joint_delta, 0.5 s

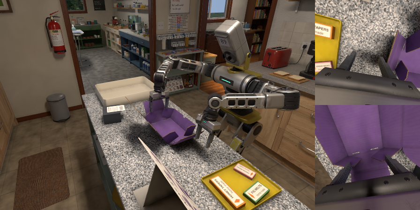R joints 106 23 -105 73 -75 85 -43, 536 -123 936, 3 0 -100, 100 1 3, 100. L joints 117 51 -116 95 -82 75 41, 509 273 942, 21 0 -98, 0 -100 0, 66. Torso joints 332. Base. Camera 1037 826 1529, -41 -78 -47, -89 46 -1

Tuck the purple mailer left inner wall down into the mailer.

R497499498501498496502495 L498499500498499498500500 B500500500
